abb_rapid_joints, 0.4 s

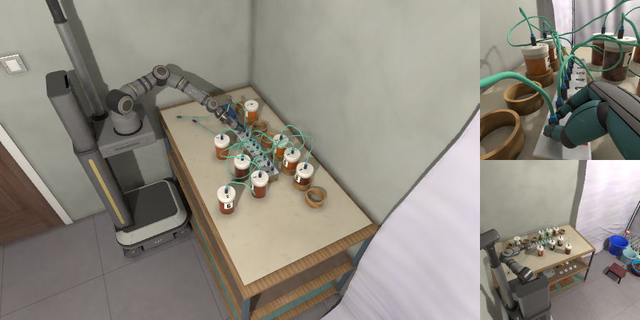R joints -31 81 -60 84 11 7 132, 640 -206 70, 75 -14 -65, -18 -98 1, 1, tips 15 29 104, 14 47 105, 6 38 53. Torso joints 567. Base. Camera 58 -1353 1187, 30 61 -73, 90 -43 0
MoveAbsJ [-30.5,81.2,-60.0,83.8,10.9,7.1,131.6], vmax, fine, tool0;
g_MoveTo 1.4;
Set_thumb [14.8,28.7,104.1];
Set_index [14.1,47.3,105.3];
Set_middle [5.7,38.1,52.6];
Set_torso [567.1];
Set_base [0.0,0.0,0.0];

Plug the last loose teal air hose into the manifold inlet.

MoveAbsJ [-30.7,81.0,-60.1,84.2,11.0,6.9,131.6], vmax, fine, tool0;
g_MoveTo 0.0;
Set_thumb [14.8,32.2,103.1];
Set_index [14.7,44.4,104.3];
